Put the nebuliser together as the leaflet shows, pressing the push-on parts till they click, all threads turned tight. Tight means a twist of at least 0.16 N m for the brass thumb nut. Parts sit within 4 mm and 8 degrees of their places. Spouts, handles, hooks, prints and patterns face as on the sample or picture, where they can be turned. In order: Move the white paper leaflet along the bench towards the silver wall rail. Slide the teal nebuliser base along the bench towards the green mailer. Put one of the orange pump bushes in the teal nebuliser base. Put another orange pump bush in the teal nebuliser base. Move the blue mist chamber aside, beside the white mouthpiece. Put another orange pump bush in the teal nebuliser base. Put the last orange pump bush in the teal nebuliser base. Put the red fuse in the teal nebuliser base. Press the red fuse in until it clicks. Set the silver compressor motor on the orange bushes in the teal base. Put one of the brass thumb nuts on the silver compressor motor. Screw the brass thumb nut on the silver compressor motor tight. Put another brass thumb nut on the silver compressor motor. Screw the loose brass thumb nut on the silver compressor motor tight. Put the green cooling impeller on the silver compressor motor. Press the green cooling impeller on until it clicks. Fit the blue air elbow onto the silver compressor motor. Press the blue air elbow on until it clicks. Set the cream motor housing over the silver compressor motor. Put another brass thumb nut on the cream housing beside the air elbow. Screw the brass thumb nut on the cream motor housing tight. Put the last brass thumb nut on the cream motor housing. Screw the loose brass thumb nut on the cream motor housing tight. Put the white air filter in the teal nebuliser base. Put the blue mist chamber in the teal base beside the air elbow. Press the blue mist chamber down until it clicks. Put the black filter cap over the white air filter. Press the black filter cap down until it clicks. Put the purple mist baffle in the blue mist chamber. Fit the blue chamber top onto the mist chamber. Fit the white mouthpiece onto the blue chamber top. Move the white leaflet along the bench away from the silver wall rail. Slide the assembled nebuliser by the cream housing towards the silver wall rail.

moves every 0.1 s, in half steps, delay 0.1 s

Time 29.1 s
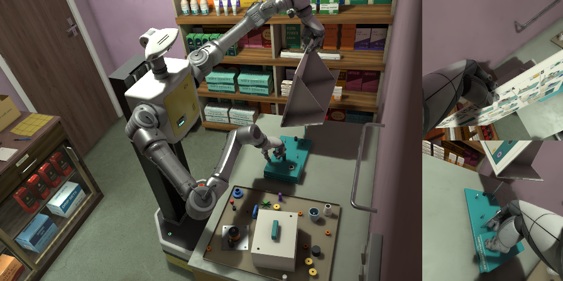C541 R523780527500600500591500542029t515528634i526574635m507572635r489544571e448746446 L574688591473596511412471537000t517460633i527447635m507446633r489453560e529671667

Lt492469485i494512494
Rm500504501 Lt492469485
Lt492469486i495513494
Lt492469486i497515494
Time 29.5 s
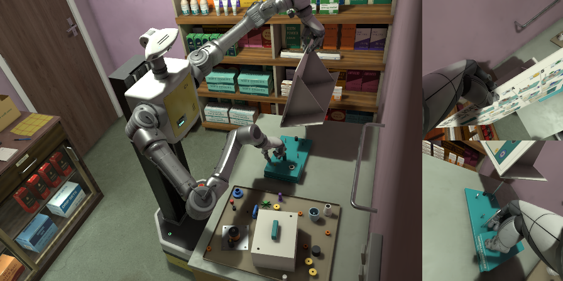C541 R523780527500600500591500542030t515528634i525574635m507574635r489544571e448746446 L574688591473596511412471537000t517460633i524446635m507446633r489453560e529671667

Lt492470486i497516493
Lt492469486
R498498496i500499500m501502501 Lt492468485i493512494
R500496496m501501501 Lt492468485i494508496
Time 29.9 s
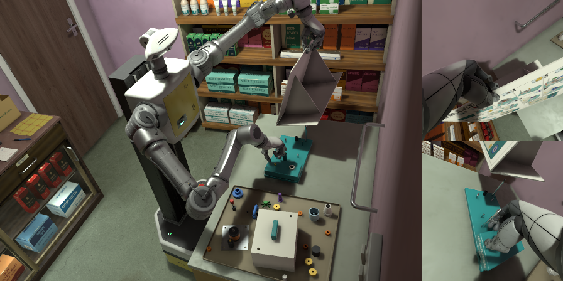C541 R523780527500600500591500542030t515528634i525574635m507575635r489544571e448746446 L574688591473596512412471537000t517461634i528449635m507446633r489453560e529671667

R501490493 Lt492468485m497515490
R501482493m500499500 Lt492469485i496513494
R498472496m499498499 Lt492470486i496515493m498514491
R496460497m499498499 Lt492470486m498512493
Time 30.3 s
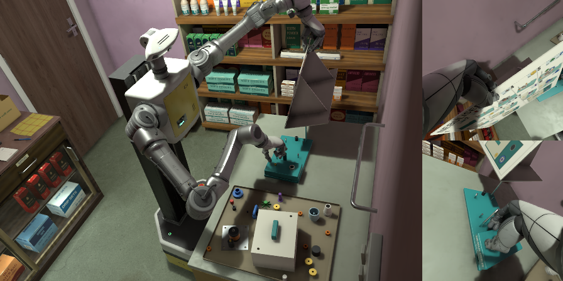C541 R524779526500600500591500542030t515528634i525573635m508576636r489544571e448745446 L574688591473596511412471537000t517459633i526445636m508446633r489453560e529671667

R496448487 Lt492469486i493514494
R496438473m500499500 Lt492469486i493511495m499516490
R494434452500498500500 Lt492469485m500519487
R494432429 L496496497t492469486i493512495m500518488
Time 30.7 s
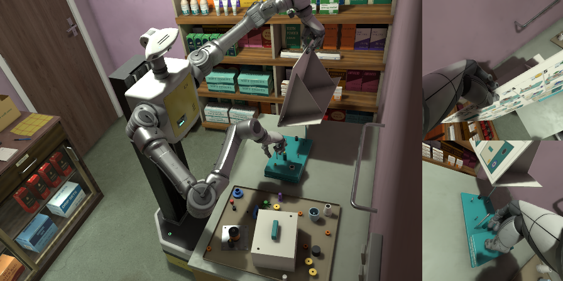C541 R524770524500600500591500542029t515528634i525573635m507574635r489544571e449739443 L574688591473596511412471537000t517460634i529448635m504446633r489453560e529671667

R493438412500496500500 L501494484t492469486i494513494m498515491
R493444403 L507492465500502500500t492469486i495515493m498513492
R492452397500496500500 L515492444t492469486i498517492
R493460394500496500500 L520492428498502501500t492469485i499519491m498510494e537498430
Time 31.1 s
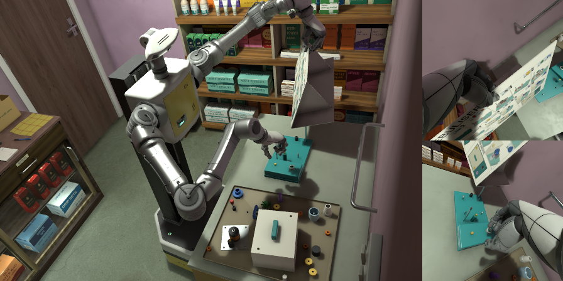C541 R523756507500600500590500544029t515528634i525573635m507573635r489544571e441727433 L575688588473596511412471538000t517460634i521445636m507448632r489453560e531671664

R493470394500496500500 L526494412498504501500t492469485m498509494e538498419
R492476397500496500500 L528498404498506501500t492469486i498517492
R492486410 L531504400t492468485i496514493m497509494
R493494428500498500500 L530510398497504499500t492468485i495511495m497511493
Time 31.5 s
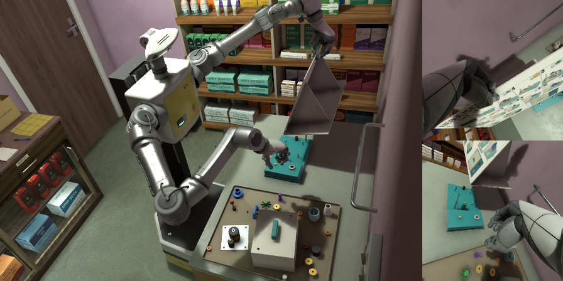C541 R522750489500600500589500546029t515528634i525573635m507573635r489544571e429718424 L580687574472595511413470540000t517460634i526447635m509447633r489453560e538671649

R494506452 L529520401497504499500t492468486i496509496m496513493
R496514473 L529528405497504499500t492469486i499513494m498517490
R497512490 L529540410497504499500t492469486i497515493m500516490
L526552416497504499500t492469486m497510494
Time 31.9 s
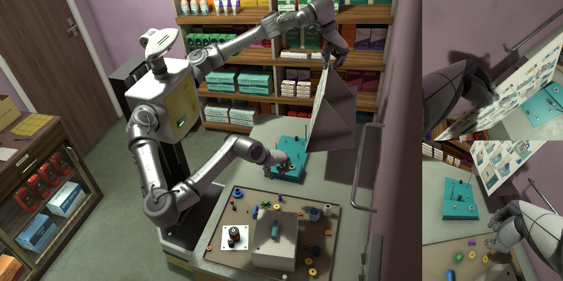C541 R521751475500600501588500547029t515528634i525573635m507573635r489544571e422717422 L587692551472595511415470543000t517460634i525445636m508447632r489453560e544673629

L521564429t492469485m498511493
L517570445497502499500t492469485
R497498504 L511574463t492469486i496514494m497510494e507540474
L507570479t492469485i496513494m497513492e505538488
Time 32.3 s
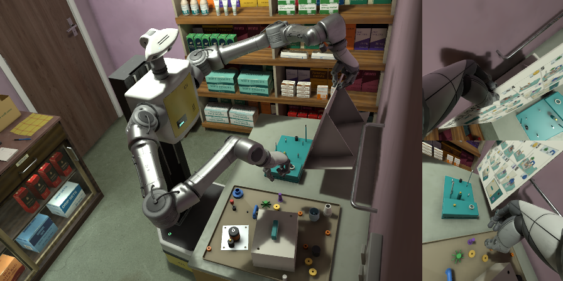C541 R521752474500600500588500547029t515528634i525573635m507573635r489544571e422717422 L592704535472595511416470545000t517460634i526447635m508446633r489453560e546679616

L503558492497500499500t492469485e503532501
L499542498t492469485i495512494m496512493
L498520501t492469485
Lt492469486
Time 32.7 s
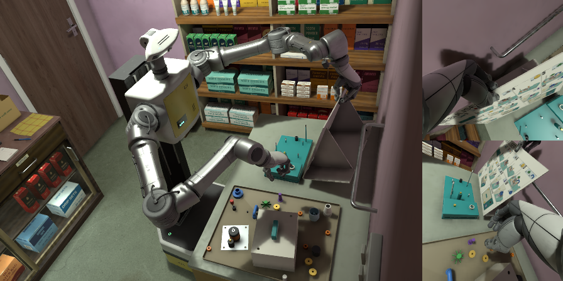C541 R521752474500600500588500547029t515528634i525573635m507573635r489544571e422717422 L594716532472595510416470546000t517460634i526447635m509446633r489453560e547685616

Lt492470486i496514494
Lt492470486
Lt492470486i495513494
Lt492469486i494511495
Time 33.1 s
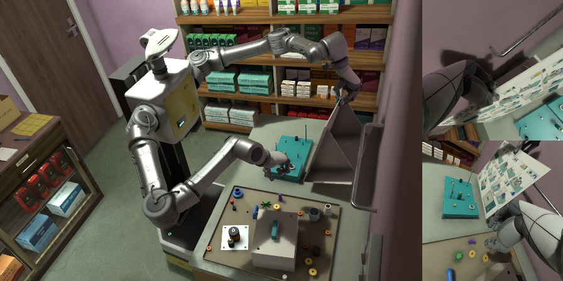C541 R521752474500600500588500547029t515528634i525573635m507573635r489544571e422717422 L593718532472595510416471546000t517460634i528447635m509446633r489453560e547686616

L498496505t492469486i495511495
R499498503 L499496507t492470486i497514494
Lt492470486i497515493
Lt492470486
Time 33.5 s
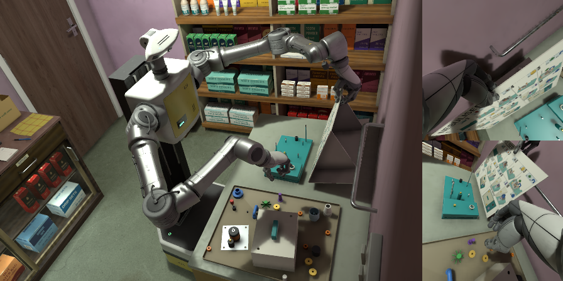C541 R521752474500600500588500547029t515528634i525573635m507573635r489544571e422717422 L594718532472595510416471546000t517459633i525445636m509446633r489453560e547686617

Lt492470486i495514494
Lt492469486i494510495
L498496501500498500500t492469486m496514492
L502502504502488499500t492470486i497513494
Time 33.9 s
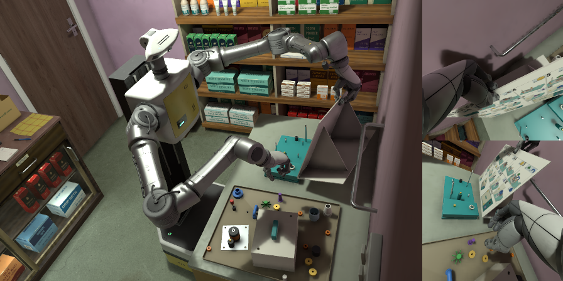C541 R521752475500600500588500547029t515528634i525573635m507573635r489544571e422717422 L594718533472595510416471546000t517460634i526447635m509445633r489453560e547686617

L505508506504480498500t492470486i497515493
L505510506504478498500t492470486m498514491
L504510503504482498500t492470486
L501510502504488498500t492470486i498517492m498514491
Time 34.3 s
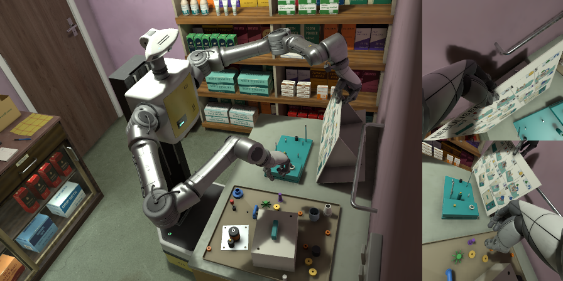C541 R521752475500600500588500547029t515528634i525573635m507573635r489544571e422717422 L595720533472596508411471536000t517459633i523445636m507447632r489453560e547686616

L499510503502492499500t492470486i498518492m499515490
L499510503t492470486m499514491
L499512503t492470486i497516493m498513492
L499512503t492469485i495511495
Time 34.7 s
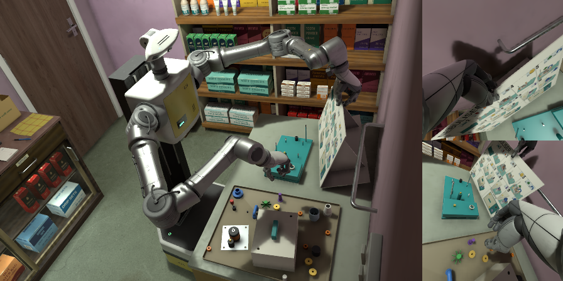C541 R521752475500600500588500547029t515528634i525573635m507573635r489544571e422717422 L595723533472596508409471529000t517460634i527447635m507447632r489453560e547688616

L497512504t492468485i496509496m498514491
L497510504t492468485i496511495
L500508500t492469486i496513494m498513492
L509508496t492469486m498514491
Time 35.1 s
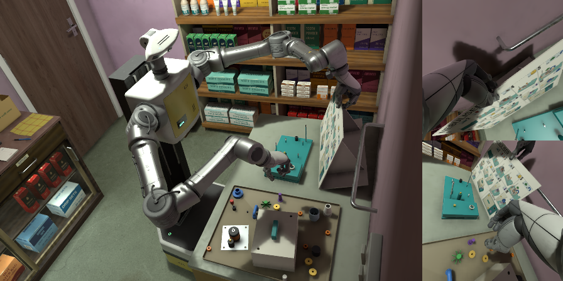C541 R521752475500600500588500547029t515528634i525573635m507573635r489544571e422717422 L596726533472596508409471529000t517460634i527446635m507447632r489453560e548689616

L520508490t492469486
L531512487t492469485m499515490
L539514483t492469486m498514491
L543518483t492470486
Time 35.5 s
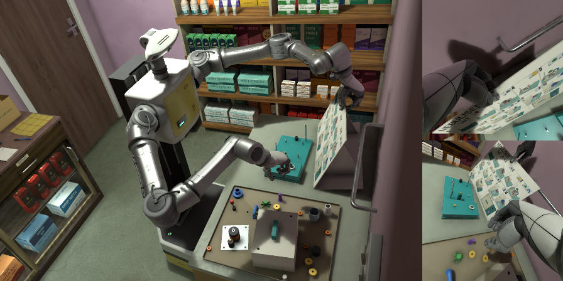C541 R521752475500600500588500547029t515528634i525573635m507573635r489544571e422717422 L599728532472596508409470530000t517460634i526446635m507447632r489453560e548691612

L540518482t492470486
L533516486t492470486m498513492
L524512490t492470486
L516508497t492470486i496514494m498514491
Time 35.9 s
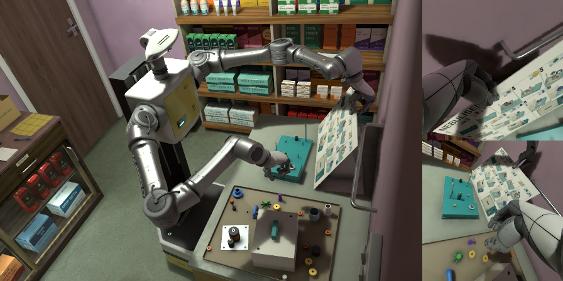C541 R521752475500600500588500547029t515528634i525573635m507573635r489544571e422717422 L607732528471595508409470530000t517459633i526446635m508446633r489453560e547692603

R499498503 L510510497t495480492i497509496m499510494
Lt498495499i499502500m500503499
L503508501t500499500i499499500m501499500
Lt500499499i500498500
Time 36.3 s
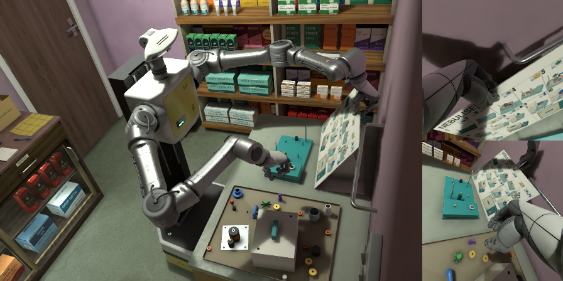C541 R521751475500600500588500547029t515528634i525573635m507573635r489544571e422717422 L611733527472596508409471530000t517461634i526447635m505446633r489453560e546692599

Lt500499499i500497500m501498500
Li501493501m501498500
Lt500500499i501492501m501496500
L497502504t500503499i501484499m500491501r500502504
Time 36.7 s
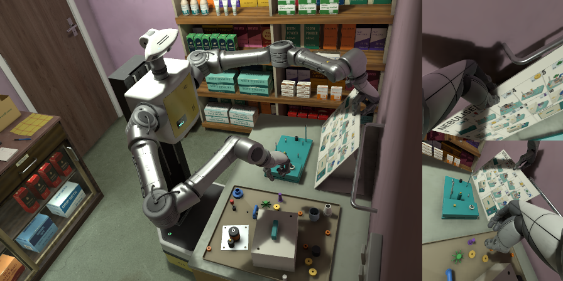C541 R521752475500600500588500547029t515528634i525573635m507573635r489544571e422717422 L611733526472596508409471530002t516465634i525448635m506445633r489453560e546692599

Lt499508500i501483500m500487502r500503507
Lt498513500i500484499m500485502r500503507
Lt498513501i500487500m500486502r500501506
Lt499508501i500491500m500490501r500501504
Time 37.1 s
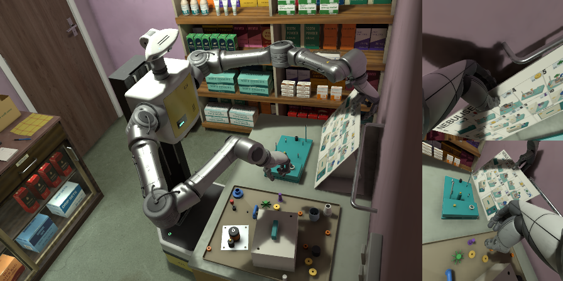C541 R521752475500600500588500547029t515528634i525573635m507573635r489544571e422717422 L611734527472596508409471530020t515470633i526432635m507434634r489456565e546693599

Lt500502500m500494500r500500503
L496498502t500499500
L498494501t500498500
L500484500
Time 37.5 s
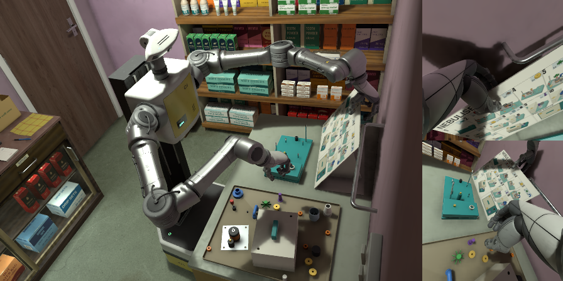C541 R521752475500600500588500547029t515528634i525573635m507573635r489544571e422717422 L611734527472596508409471530041t514479634i526421636m507421635r489456571e546693600

L502468499
L502452499
L503442501e489466470
L503440501e489458468
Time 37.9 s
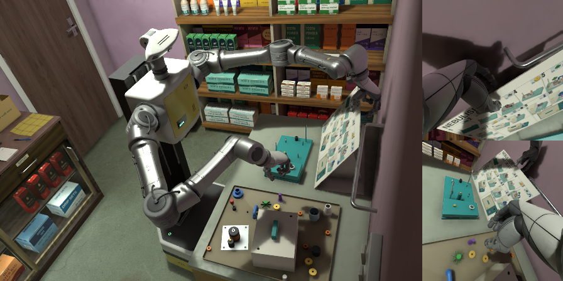C541 R521752475500600500588500547029t515528634i525573635m507573635r489544571e422717422 L612728526472596508409471530040t514478634i526421636m507421635r489456571e546689597

L501446502e488468470
L498466501e490482476
hold
hold
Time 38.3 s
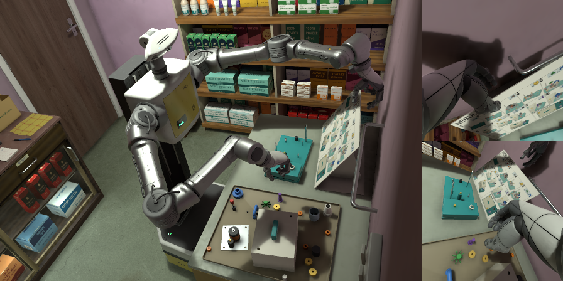C541 R521752475500600500588500547029t515528634i525573635m507573635r489544571e422717422 L613718526472596508409471530040t514478634i526421636m507421635r489456571e544683594

hold
hold
hold
hold
hold
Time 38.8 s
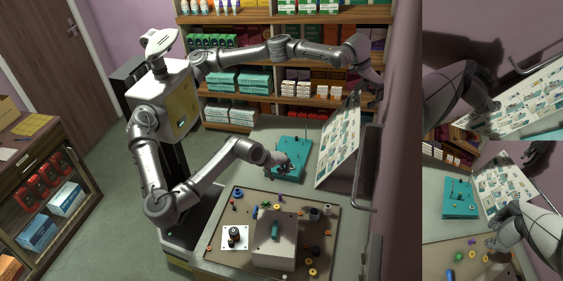C541 R521752475500600500588500547029t515528634i525573635m507573635r489544571e422717422 L613718526472596508409471530040t514478634i526421636m507421635r489456571e544683594

Ri500501500
Rt499494501i499508502m499494496
Rt497482502i497522503m499481481
Rt495470500i496532500m499474462
Rt495469498i493529497m500483458
Rt497478497i494518496m501493469
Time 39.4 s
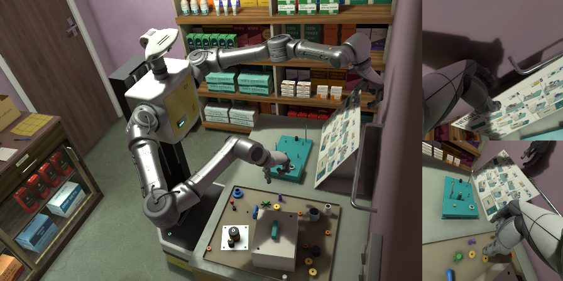C541 R521752475500600500588500547053t511506636i522600637m505550606r489544571e422717422 L613718526472596508409471530040t514478634i526421636m507421635r489456571e544683594

Ri495508498m501498485
Rm501498493
Rm500500495
R500500500497498499500t501503501i500498501 L495500507499502498500t500497500i499503500m500502500
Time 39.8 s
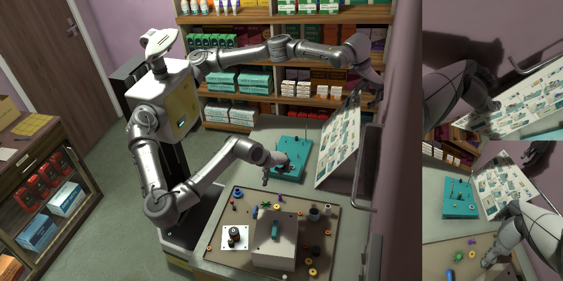C541 R521752475500600500588500547073t509490633i516611635m507546583r489544571e422717422 L613718526472596508409471530040t514478634i526421636m507421635r489456571e544683594

R505504496495494498500t501507501i500496501 L489500514496504497500t500498500i499501500m499500500
R512508492490490494500t502510501i500493501 L484502521491506495500t501489498i499506499m500505499r500500499
R520516486484486490500t502510500i500490500 L480502528488506495500t500498500i500502500m500501500r500500501
R525524479479482488500t502509500i500490500 L479504530488508495500t500496500i500503500m500502500r500500501
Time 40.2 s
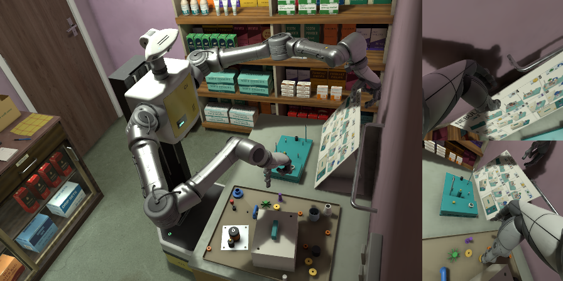C541 R523753473503600496586500552061t510499634i516605636m506547580r489544571e423717422 L611719528475597505409474533031t515472633i525425635m507424635r489456571e546684601

R529532472476478483500t502509500i500490500 L477502529489508496500t501487497i500507499m500507499r500500498
R532540469475476481500t502509500i500490500 L476502528489508496500t500501500i501500500m500501500r500501500
R532546469476476478500t502510500i500489500 L476504528489508496500m500500501r500500501
R532554469476476478500t502509500i500490500 L472506534487510495500t498509502i500496501m500497501r500500501
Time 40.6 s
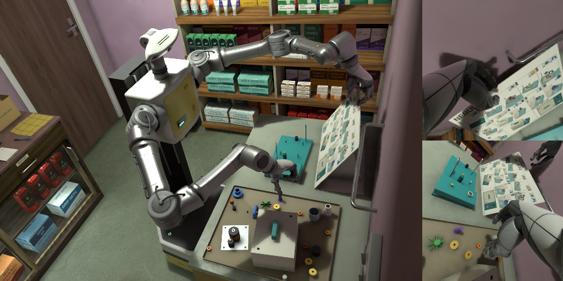C541 R530760466516597481576500564043t512510634i516591636m506547580r489544571e424720423 L607720533479598500410481540023t516467633i526428635m507427634r489457570e547688616

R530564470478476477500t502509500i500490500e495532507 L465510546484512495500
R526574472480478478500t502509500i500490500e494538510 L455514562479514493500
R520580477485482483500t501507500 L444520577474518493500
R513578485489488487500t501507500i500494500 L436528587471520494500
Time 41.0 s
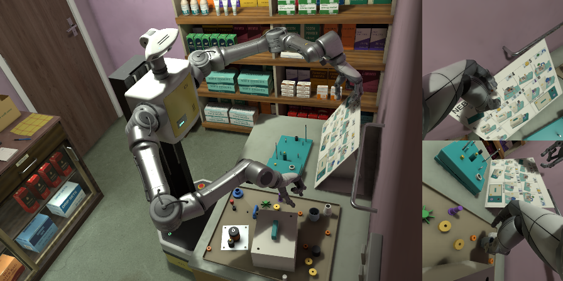C541 R537774460533590471565500576026t514521634i517579636m506547580r489544571e423727424 L599723543484598489414491550032t515473634i525426636m507425635r489457571e546693635

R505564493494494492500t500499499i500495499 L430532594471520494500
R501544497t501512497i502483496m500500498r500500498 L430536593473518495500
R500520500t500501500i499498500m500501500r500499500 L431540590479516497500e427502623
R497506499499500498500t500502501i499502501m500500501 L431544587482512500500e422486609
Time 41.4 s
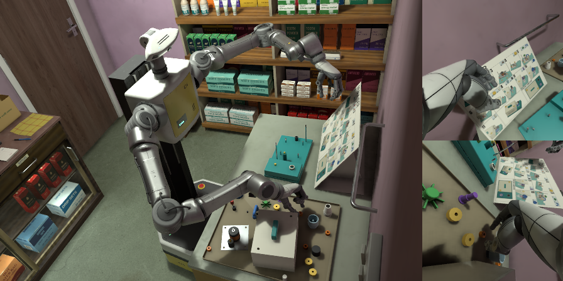C541 R539786458539587470562500579012t515529633i518567634m506547579r489544570e422735427 L586729560486595473421506561032t515473634i525426636m507425635r489457571e534699665

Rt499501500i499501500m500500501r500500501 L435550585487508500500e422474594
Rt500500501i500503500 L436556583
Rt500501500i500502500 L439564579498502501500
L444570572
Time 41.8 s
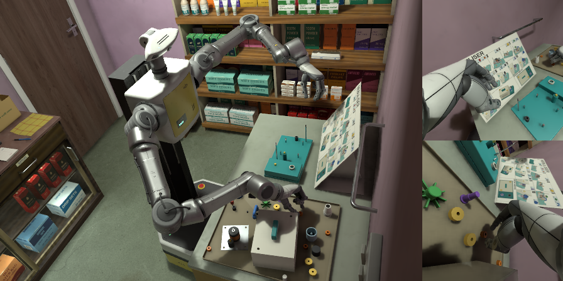C541 R539786458539587469562500579013t515529634i517570635m507547580r489543571e422735427 L574739575486593466424512564032t515473634i525426636m507425635r489457571e518693686

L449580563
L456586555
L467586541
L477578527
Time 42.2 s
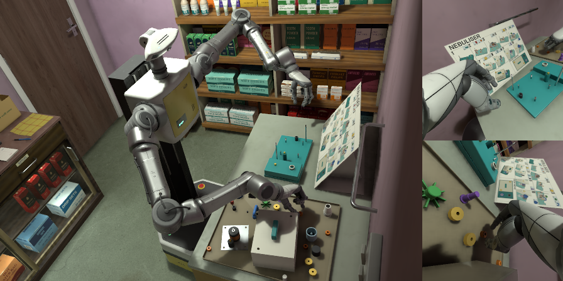C541 R539786458539587469562500579015t515529634i517573635m507547580r489544571e422735427 L563757590485593466425511565032t515473634i525426636m507425635r489457571e507688695

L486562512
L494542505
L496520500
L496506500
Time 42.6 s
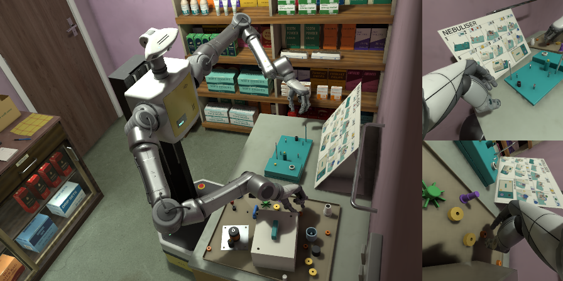C541 R539786458539587469562500579015t515529634i517573635m507547580r489544571e422735427 L561768592485593466425511565032t515473634i525426636m507425635r489457571e505694696

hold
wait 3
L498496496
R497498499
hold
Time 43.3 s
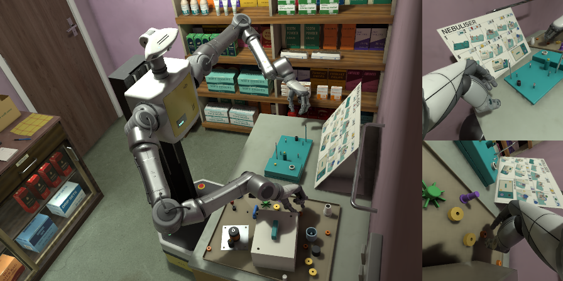C541 R539786458539587469562500579015t515529634i517573635m507547580r489544571e422735427 L561769592485593466424511565032t515473634i525426636m507425635r489457571e506695696

hold
R497500499 L497498499
R497510499
R498518501t500501500i499500500
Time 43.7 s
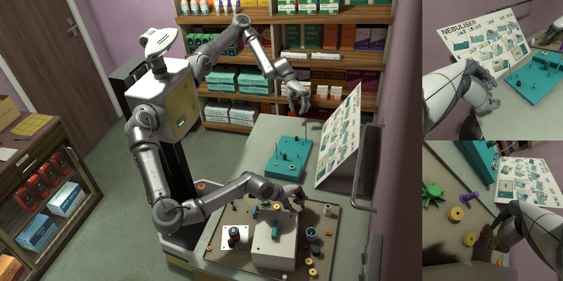C541 R539786458539587469562500579015t515529634i517573635m507547580r489544571e422735427 L561769592485593466425511565032t515473634i525426636m507425635r489457571e506695696

R498520501t501504500i500496500
R498518501i500493500
Rt501504500i500496500
R497504499t500503500i500496500
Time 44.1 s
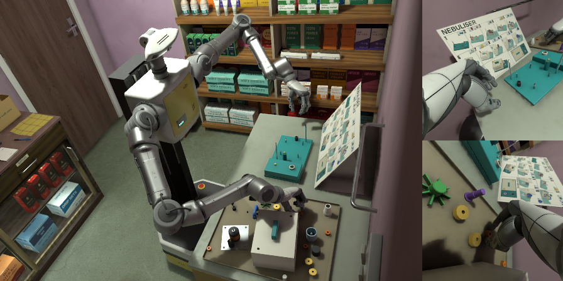C541 R539790458539587469562500579009t516532634i517568635m507547580r489544571e422737428 L561769592485593466425511565032t515473634i525426636m507425635r489457571e506695696

Rt500503500i500496500
Rt500503500
Rt499500500i500498500
Rt500505498i501495498m500500499r500500499
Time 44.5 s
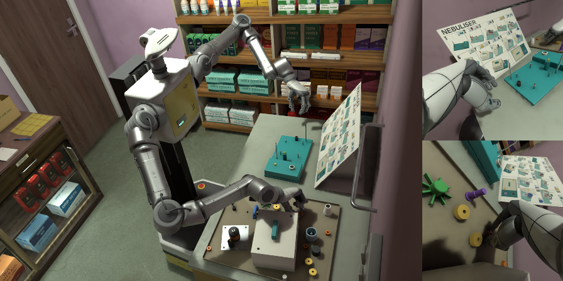C541 R539791458539587469562500579006t516534634i517566636m507547580r489544571e422738428 L561769592485593466425511565032t515473634i525426636m507425635r489457571e506695696

R498496501t501509497i502491497m500500496r500500497
R499482503500498500500t501510497
R499466507500496500500t500510497i501491497m500500497r500500497
R502456521500490500500t501509498m500500497r500500497
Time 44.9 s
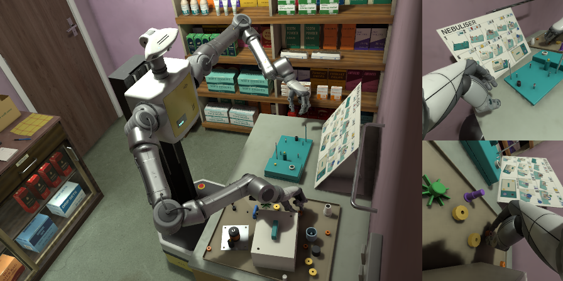C541 R539789458540587470561500579004t516535633i518565635m507547576r489544569e422737428 L561769592485593466425511565032t515473634i525426636m507425635r489457571e506695696

R507454541500482500500t500505499i500495498m500500497r500500497
R512458561500472500500t500505499m500500497r500500497
R514464573500466500500t500505499m500500497r500501497
R516470582501462502500t501506499i501495499m500500497
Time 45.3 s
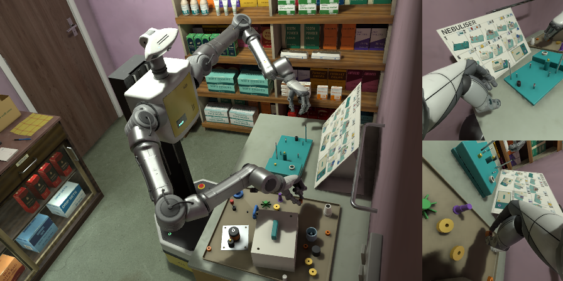C541 R541781466543587474551500586005t516535634i517565635m507547574r489544565e426731427 L561768592485593466425511565032t515473634i525426636m507425635r489457571e506695696

R516476586501460502500t501508498i501493498m500500497r500501498
R517480585502460499500t501509498i501492498m500501497r500501498
R516484586502460499500t501510497i502490497r500501498
R517486585500460500500t501511496i502489496m500501498
